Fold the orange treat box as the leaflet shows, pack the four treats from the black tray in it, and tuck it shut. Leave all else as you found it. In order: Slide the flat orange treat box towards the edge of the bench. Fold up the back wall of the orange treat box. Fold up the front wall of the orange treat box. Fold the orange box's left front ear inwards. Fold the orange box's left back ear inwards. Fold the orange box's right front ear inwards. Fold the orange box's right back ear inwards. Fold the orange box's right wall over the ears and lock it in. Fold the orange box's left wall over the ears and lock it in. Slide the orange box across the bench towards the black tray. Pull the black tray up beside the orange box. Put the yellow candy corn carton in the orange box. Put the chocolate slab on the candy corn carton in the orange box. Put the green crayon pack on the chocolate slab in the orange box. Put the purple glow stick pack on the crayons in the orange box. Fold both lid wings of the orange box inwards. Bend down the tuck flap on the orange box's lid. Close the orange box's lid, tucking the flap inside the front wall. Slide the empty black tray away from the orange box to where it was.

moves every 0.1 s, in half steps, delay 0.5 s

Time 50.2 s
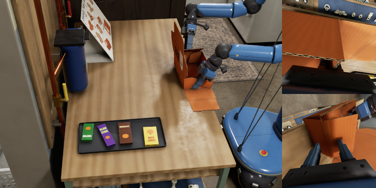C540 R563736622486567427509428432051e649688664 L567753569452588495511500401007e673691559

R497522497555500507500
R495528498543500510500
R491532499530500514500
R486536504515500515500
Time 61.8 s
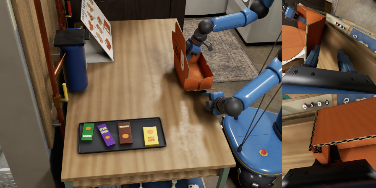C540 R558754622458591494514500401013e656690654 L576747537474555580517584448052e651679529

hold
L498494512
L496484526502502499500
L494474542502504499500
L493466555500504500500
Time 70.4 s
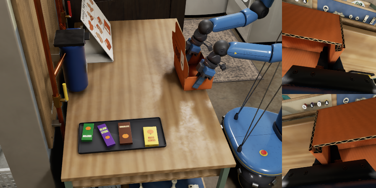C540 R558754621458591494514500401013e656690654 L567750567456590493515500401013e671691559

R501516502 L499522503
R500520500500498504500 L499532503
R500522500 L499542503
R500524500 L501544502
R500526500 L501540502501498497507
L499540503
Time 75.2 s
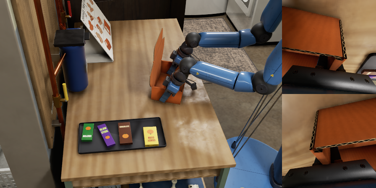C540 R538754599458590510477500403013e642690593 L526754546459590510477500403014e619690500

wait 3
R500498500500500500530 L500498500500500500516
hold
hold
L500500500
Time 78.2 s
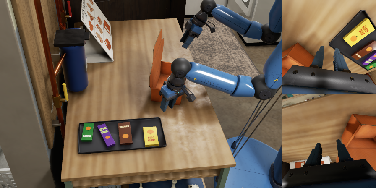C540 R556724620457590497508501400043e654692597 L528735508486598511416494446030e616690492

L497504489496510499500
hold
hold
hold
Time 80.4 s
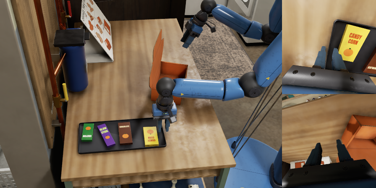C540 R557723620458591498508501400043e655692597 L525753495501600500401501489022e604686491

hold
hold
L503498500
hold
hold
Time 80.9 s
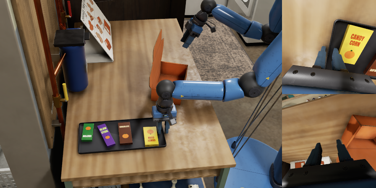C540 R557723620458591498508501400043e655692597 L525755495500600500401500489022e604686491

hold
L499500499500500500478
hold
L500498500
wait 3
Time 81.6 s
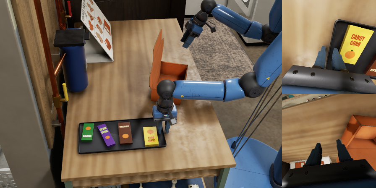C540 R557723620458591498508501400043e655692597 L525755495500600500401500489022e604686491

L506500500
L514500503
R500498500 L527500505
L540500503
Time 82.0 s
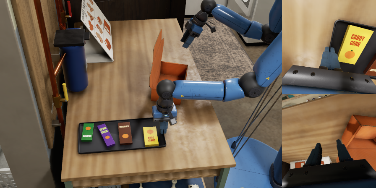C540 R557723620458591498508501400043e655692597 L525755495500600500401500489003e604686491

L552500505
L562500506
L569500508
L572500508
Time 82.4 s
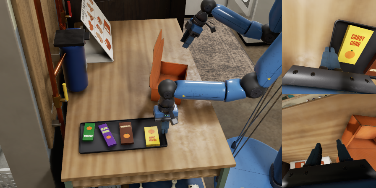C540 R557723620458591498508501400043e655692597 L527755495500600500401500488003e605687491

L572500508
L572500508
L572500508
L573500509
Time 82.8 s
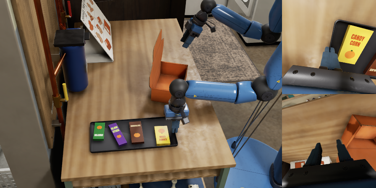C540 R557723620458591498508501400043e654692597 L539755496500600500401500489003e617690490

L572500508
L569500508
L564500508
R500500500 L555500505
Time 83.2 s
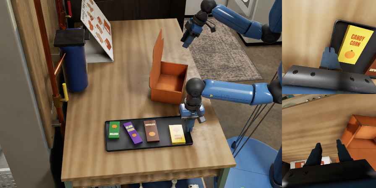C540 R557723620458591498508501400043e654692597 L555755498500600500401500489003e632693489

L542500503
L530500505
L517500503
L508500500
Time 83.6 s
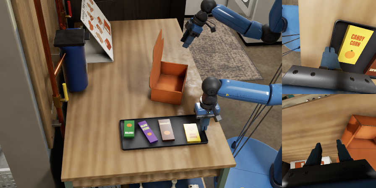C540 R557723620458591498508501400043e654692597 L570755500500600500401500489003e648692487

hold
hold
L500500500500500500519
hold
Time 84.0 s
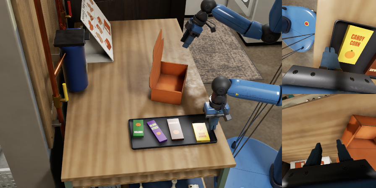C540 R557723620458591498508501400043e654692597 L579755501500600500401500489003e657691485

hold
hold
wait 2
L500496500
L500486500
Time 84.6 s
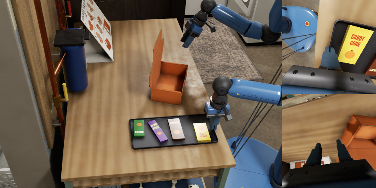C540 R557723620458590498508501400043e654692597 L579755501500600500401500489003e658691485

L499472499
L492458494
L480448488500502500500
L458448477500504500500
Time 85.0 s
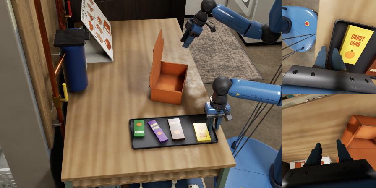C540 R557723620458591498508501400043e654692597 L579755501500600500401500489022e658691485

L440454464499504499500
L444462465499504499500
L459474475500504500500
L479486487
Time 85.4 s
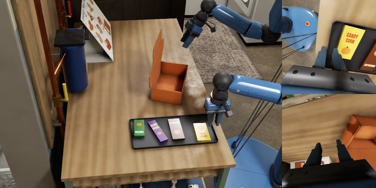C540 R557723620457590498508501400043e654692597 L578747500500600500401500489022e657691485

hold
L500498500
hold
hold
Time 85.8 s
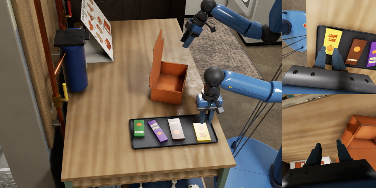C540 R556723620458591498508501400043e654692597 L567738493500600500400500492022e646693488

hold
L500502500
hold
hold
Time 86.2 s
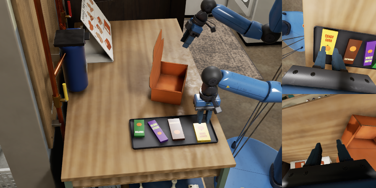C540 R557723620457590498508501400043e654692597 L565737492500600500400500493022e643693489

hold
L500500500500500500540
L499500501500500500540
L500500500500500500540
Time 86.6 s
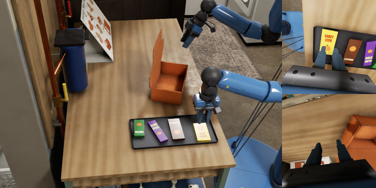C540 R556723620458591498508501400043e654692597 L565737492500600500400500493022e643693489

L500500500500500500540
L500498500500500500532
L500498500
hold
hold
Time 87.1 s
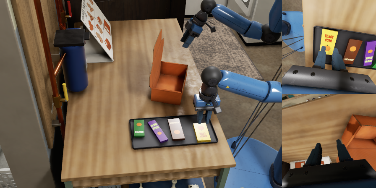C540 R557723620458591498508501400043e654692597 L565737492500600500400500493022e643693489

L501508499
L503524500
L504542501
L504556501500502500500
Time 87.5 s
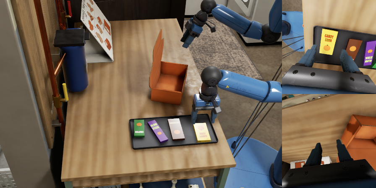C540 R557723620458590498508501400043e654692597 L565737492500600500400500493069e643693489

L504558501
L503548500
L501534499
L501522499
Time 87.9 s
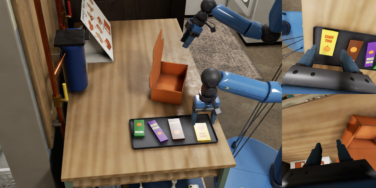C540 R557723620458591498508501400043e654692597 L565739492500600500400500493069e644693489

L501512501
hold
hold
hold
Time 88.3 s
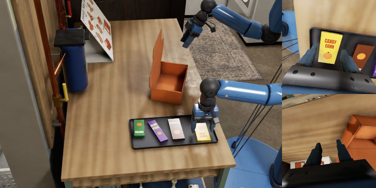C540 R557723620458591498508501400043e654692597 L566751492501600500400501494069e645693489

hold
hold
L501498499
hold
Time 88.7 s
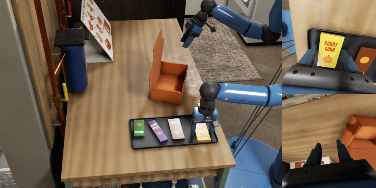C540 R557723620458590498508501400043e654692597 L566755493500600500400500493069e645693488

hold
hold
L500500500500500500480
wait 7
L500490500
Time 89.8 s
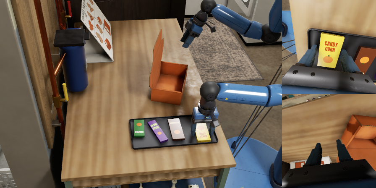C540 R557723620458591498508501400043e654692597 L566755492500600500400500493064e646693489

L500474500
L494456508500502500500
L484440521500506500500
L467432543500512500500
L447434569500520500500
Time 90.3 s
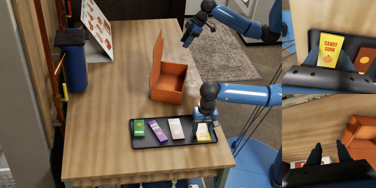C540 R557723620458591498508501400043e654692597 L566754492500600500400500493055e646693489

L439444587501524499500
L441458600501520499500
L448474610500516500500
L457488617500512500500
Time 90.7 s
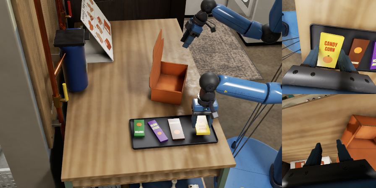C540 R557723620457590498508501400043e654692597 L564744496500600500400500497055e644693488

L462496621501508501500
L463500623503506500500
L463502623503506500500
L462504621501508501500
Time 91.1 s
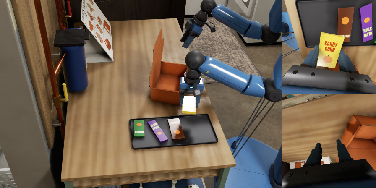C540 R556723620458591498508501400043e654692597 L551733516500600500401500512055e627692492

L469514614501506501500
L482528596501504501500
L493548568
L501568538
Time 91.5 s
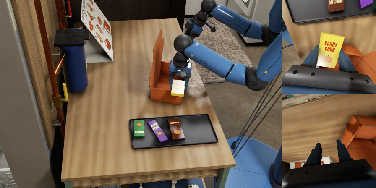C540 R557723620458591498508501400043e654692597 L542732543501600499402501519055e612688503

L503574514
L501568501
L500552497
L499532499
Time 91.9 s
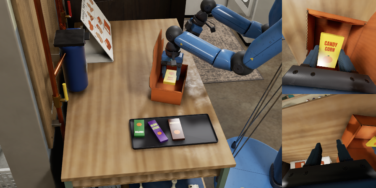C540 R556723620458591498508501400043e654692597 L537737566500600499403501523055e601680517

L500514500
L501504499
hold
hold
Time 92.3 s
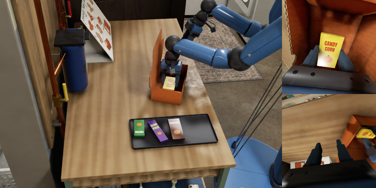C540 R557723620458591498508501400043e654692597 L537752569500600500403500523055e598678521

L500500500500500500510
hold
L500500500
hold
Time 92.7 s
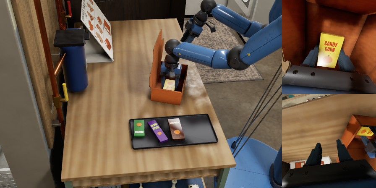C540 R557723620458591498508501400043e654692597 L537755569500600500403500523055e598677521

L500496500
L500480500
L501458499
L500434494
L496420487
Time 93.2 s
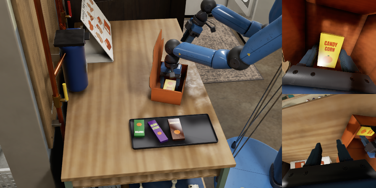C540 R557723620458591498508501400043e654692597 L537755569500600500403500523065e598677521

L491424459
L487436426
L490458398500496497500
L494478380500492497500
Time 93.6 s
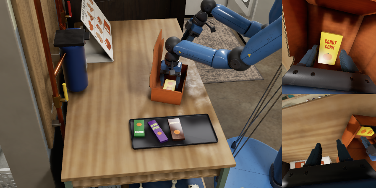C540 R556723620458591498508501400043e654692597 L537750569500600500403500523065e599678520

L499490373500490500500
L503496371499490501500
L506500371497488500500
L506506371499484499500
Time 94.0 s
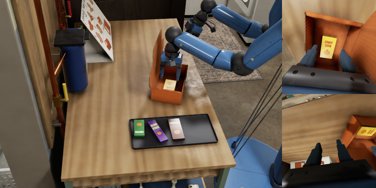C540 R557723620457590498508501400043e654692597 L535734560499600500403499523065e601681515

L509518374499476499500
L514528380499470499500
L514530403499472499500
L511524431497478500500
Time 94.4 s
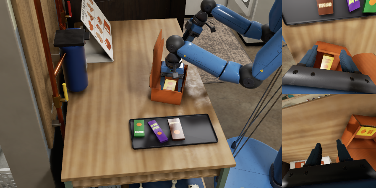C540 R556723620458591498508501400043e654692597 L534730533500600501401499516065e607687502

L508514465499488501500
hold
L500500500
L500500500499500499500
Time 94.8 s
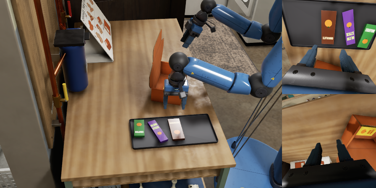C540 R557723620458590498508501400043e654692597 L537734506500600501400500499065e614690493

hold
L500502500
L500514500
L501532501
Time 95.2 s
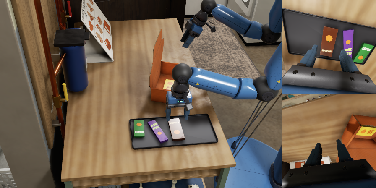C540 R557723620457590498508501400043e654692597 L538737497500600501401500489065e617691490

L504550501
L504560501
L504554501
L501540501
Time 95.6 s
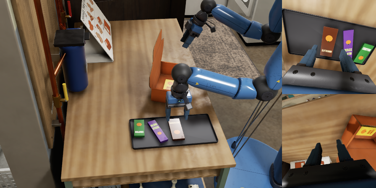C540 R557723620458591498508501400043e654692597 L538737497500600500401500489065e617690491

L500528500
L500516500
L500506500
hold
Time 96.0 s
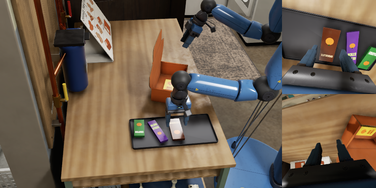C540 R557723620458591498508501400043e654692597 L539748497501600500401501489065e618691490

hold
L500500500500498500480
hold
hold
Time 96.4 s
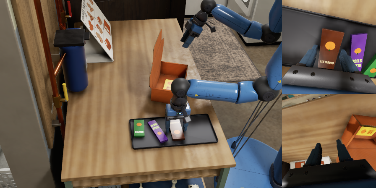C540 R557723620458591498508501400043e654692597 L539754497501600500401501489065e618691490

hold
hold
hold
L500496500
